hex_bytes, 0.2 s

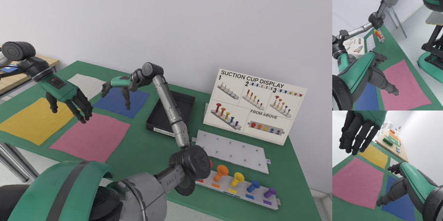R -162 440 525, -24 97 -1, -92 -22 33, 96, tips 15 -12 123, 21 104 125, 4 106 125, -12 107 121, -28 104 103. L -287 415 398, 0 100 0, -96 0 27, 96, tips 15 12 123, 21 -106 124, 4 -106 125, -13 -107 122, -28 -104 102. Base. Camera 619, 8 67 74, 99 -11 0

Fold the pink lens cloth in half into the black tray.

81F96F7FE8AC79B7A4000800800800800800800800800800800800800800800800800800800800800800000800800800800800800800800800800800800800800800800800800
